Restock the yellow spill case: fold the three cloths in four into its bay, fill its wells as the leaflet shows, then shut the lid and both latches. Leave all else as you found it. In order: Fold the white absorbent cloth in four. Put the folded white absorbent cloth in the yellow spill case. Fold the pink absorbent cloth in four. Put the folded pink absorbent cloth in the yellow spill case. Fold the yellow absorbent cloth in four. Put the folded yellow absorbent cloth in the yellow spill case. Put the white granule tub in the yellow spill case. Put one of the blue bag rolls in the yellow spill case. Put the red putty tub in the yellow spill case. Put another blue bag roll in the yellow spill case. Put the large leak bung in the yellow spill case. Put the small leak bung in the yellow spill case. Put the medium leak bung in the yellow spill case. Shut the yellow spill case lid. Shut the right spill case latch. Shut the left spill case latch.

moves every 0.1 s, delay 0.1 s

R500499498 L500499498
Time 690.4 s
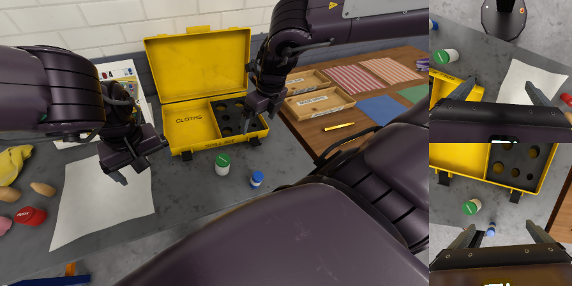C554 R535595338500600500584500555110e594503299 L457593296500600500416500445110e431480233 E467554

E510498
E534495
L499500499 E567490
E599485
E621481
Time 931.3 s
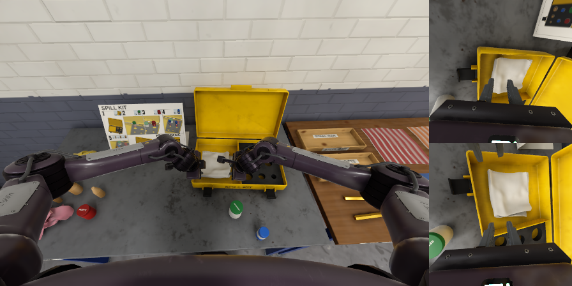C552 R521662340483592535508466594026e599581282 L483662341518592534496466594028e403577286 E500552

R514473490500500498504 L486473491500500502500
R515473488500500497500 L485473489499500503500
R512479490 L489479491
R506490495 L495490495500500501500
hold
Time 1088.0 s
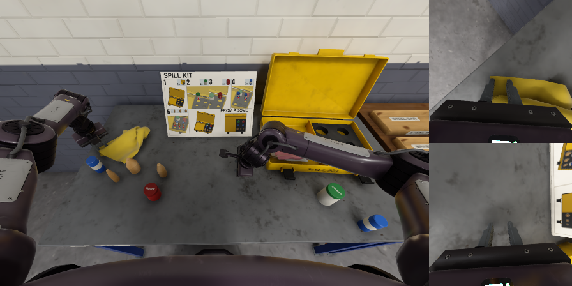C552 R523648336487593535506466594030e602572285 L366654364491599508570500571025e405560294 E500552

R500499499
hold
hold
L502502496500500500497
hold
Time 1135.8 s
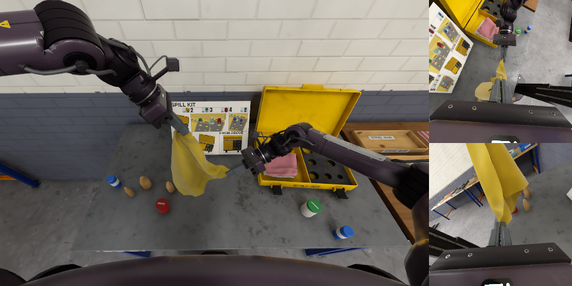C552 R512632320414543473490539591002e610573276 L480582325551586500529483406002e389512270 E500552

R516492506508504494500 L498504504503488499500e495504496
R515492506508504494500e512486492 L498504503502488498500e496503496
R514492506509504494500 L498504503502487498500
R514492505508504494500 L498505504502488499500
R513491505508504495500 L498505504502488499500
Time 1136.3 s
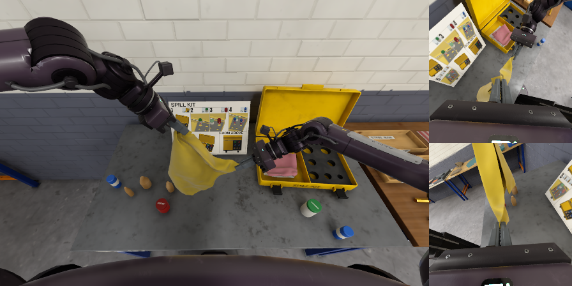C552 R520628324418555487501525597002e617566270 L479585328551584516549486414002e386514267 E500552

R512491506508504495500 L498504504502488499500
R511490506508504494500 L498505504503488500500
R510489506508504494500 L498506504503488500500
R510489506508504495500 L498506503502488499500
R510489506508504495500 L498506504502487499500
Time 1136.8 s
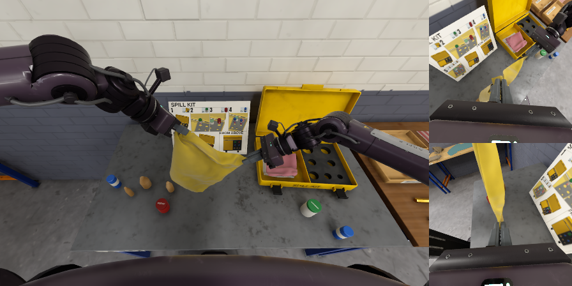C552 R527622328424564502510510599002e622561264 L478588331547583531568489427002e384516267 E500552

R509489507508504494500 L498506504503488500500
R508489507508504494500 L498506503503488500500
R508490506508504494500 L498507503502488500500
R508491506509504495500 L498508504502488500500
R507491506509504495500 L498508504503488500500e509495509
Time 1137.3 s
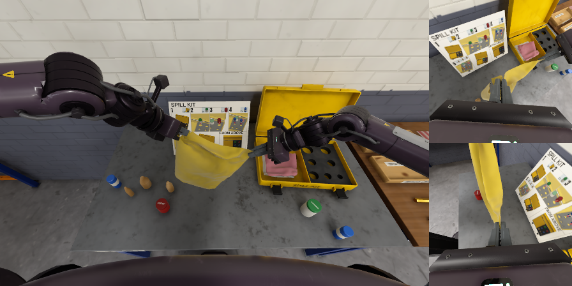C552 R532617332432571518518493598002e625557260 L477592334538581544583491445002e386517269 E500552

R506492506508504494500 L498509504503488500500
R506493507508504494500 L498509504502488500500
R506493507508504494500 L498511505502488501500
R505493507508504495500 L498512505503487501500
R505494507508504495500 L498512505503487501500
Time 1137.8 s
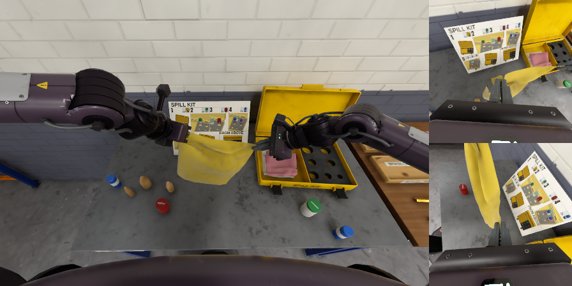C552 R535613336441574534524476594002e626555257 L476598337526579556593494465002e392514276 E500552

R505494507508504494500 L498512505502488501500
R505494507508504494500 L498511504502488500500
R504495505508504495500 L497510503502488500500
R503496504508504495500 L497506502503488501500
R502497502508504494500 L497503501503489501500e524494514
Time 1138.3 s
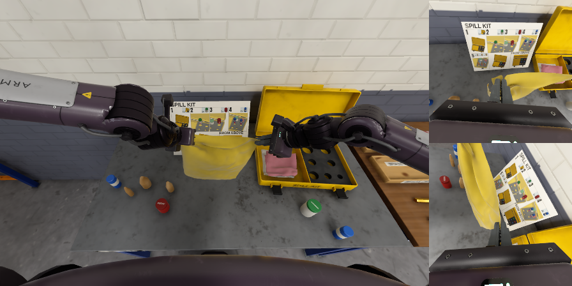C552 R538611340452573549527460587002e626555256 L475604340511577563599496487002e403514285 E500552

L498501500502493501500
R499499499502501499500 L499500499500497500500
hold
hold
hold
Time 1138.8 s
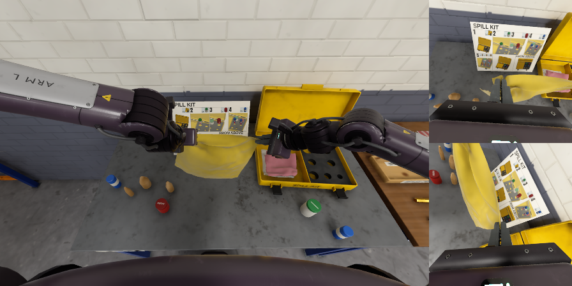C552 R538610341455572553528455585002e626555255 L475604340507576565600496494002e407512287 E500552

hold
hold
hold
hold
R499499499
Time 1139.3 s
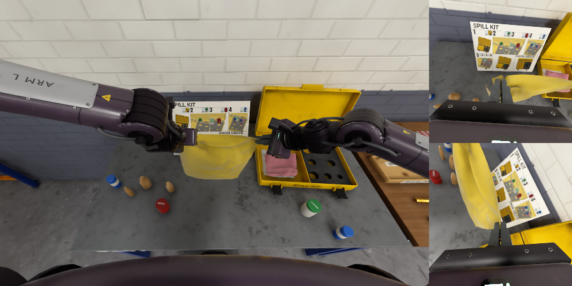C552 R538610341455572553528455585002e626555255 L475605340507576565600496493002e407512287 E500552

R498499500
hold
R499499499
hold
hold
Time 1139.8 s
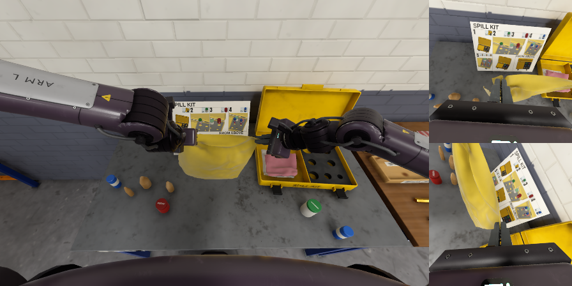C552 R538610341455572553528455585002e626555256 L475605340507576565600496493002e407512287 E500552

hold
hold
R502504521 L502507521
R506508543 L505514543
R506512550 L505520550500500501500
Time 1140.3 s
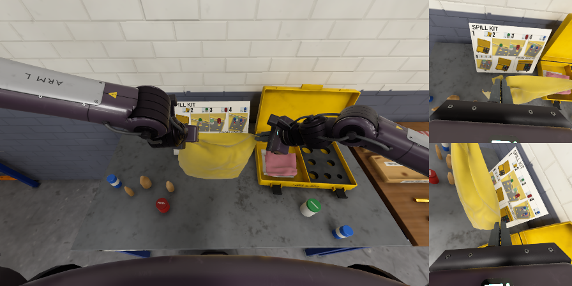C552 R539612351455572553528455585002e624557263 L476607350507576565600497494002e409516292 E500552

R505514547e485507528 L505521547e519515517
R504514535 L504520536500500501500
R503513520 L503519520e511521513
R502520492500500500500 L501523492500500501500e500526509
R500526467499499500500 L499527467499500501500e497520505
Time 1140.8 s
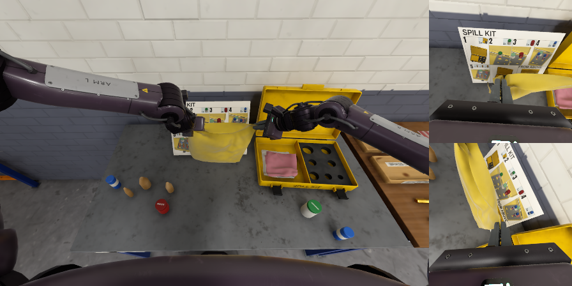C552 R541622364455573552527456585002e619561268 L478620363505577564600499494002e414525296 E500552

R499525454499499500500 L499525454497501502500e499512503
R499521450497498500500 L499521450495500502500e502508503
R500519450496497500500 L499520450493500501500e503507503
R500521451495497500500 L499521451492500502500
R499525454494497500500 L499525454492500502500
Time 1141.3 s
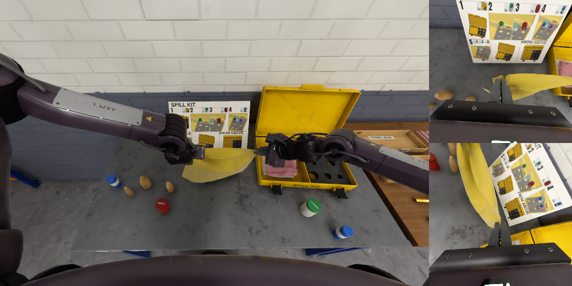C552 R542635339453576546524461589002e625560256 L478633338503583556600501493002e415530299 E500552

R499529456494496500500 L499530457492500501500
R499532460495496500500 L499533460492500501500
R498534463495497500500 L499534463492500502500e513520507
R499533468496497500500 L499533468493500502500e514520507
R500530473496497500500 L499531473495500501500e505526504
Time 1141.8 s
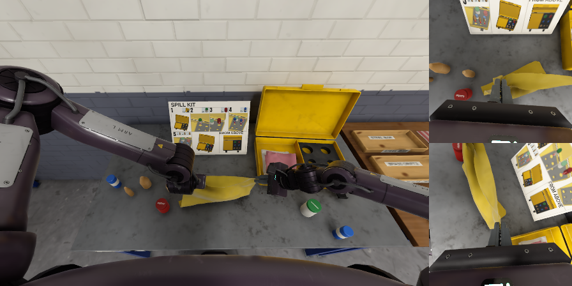C552 R542653318451580535518470594002e627562250 L478651317501590543600503492002e421541303 E500552

R499524479497498500500 L500524479496500501500e499529500
R499517486498499499500 L499517486497500501500e500521499
R499509492 L498508492e500509500
hold
hold
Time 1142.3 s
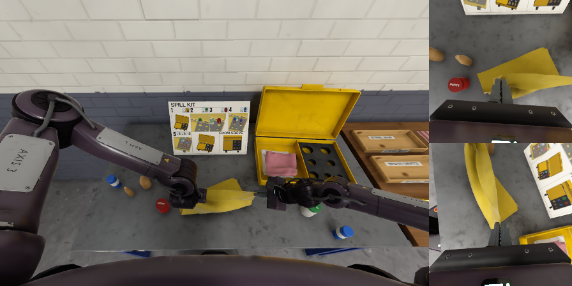C552 R542661312450581531516473595002e626564250 L479659311500592539600504492002e421550303 E500552

hold
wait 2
L499500500
hold
hold
L499499499
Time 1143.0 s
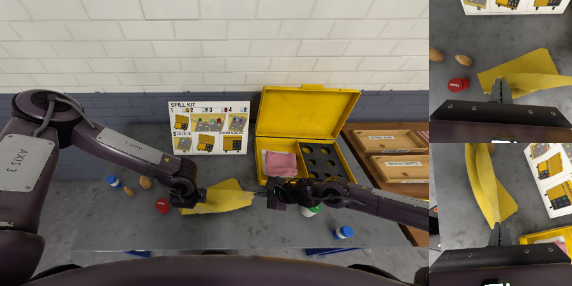C552 R542661312450581531516473595002e626564250 L479659311500592539600504492002e421550303 E500552

hold
R499499499500499500500 L498499497
R498499498499496500500 L498500487497496500500
R497500498498493500500 L498501477495492499500
R497500499497492500500 L499501475494491498500
R497500499497492499500 L499502477493491499500
R497501499497492499500 L499503479493491499500
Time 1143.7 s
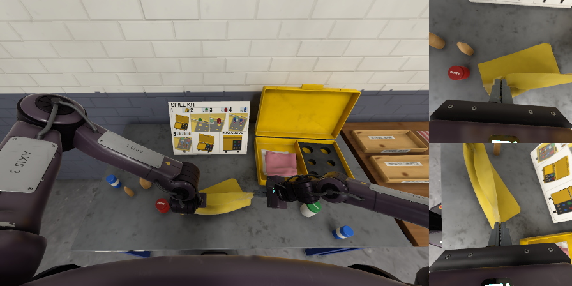C552 R541661312447582524507476597002e625565253 L478659303497595532600502503002e421553303 E500552

R496501500498492500500 L499504481494491498500
R495501501498492500500 L498504484494491498500
R495502501497492499500 L499504486493491498500
R495502501497491499500 L499505491494491499500
R494502502497491499500 L498506494494491499500
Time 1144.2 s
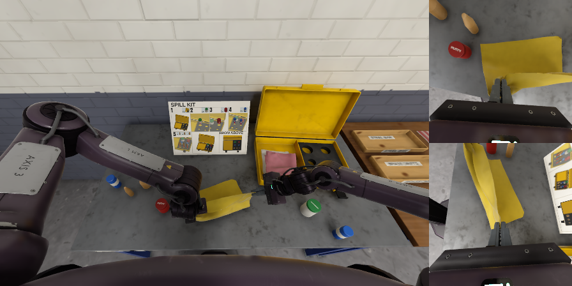C552 R539662313445583511491481598002e622567259 L478662294496598519598500519002e420557302 E500552

R494504504497492498500 L498509496495493498500
R494508506496492497500 L497511498497494498500
R493512508495492496500 L496514500497495499500
R493513509495492496500e479507530 L496516502497495499500e499506498
R495508505 L497510501
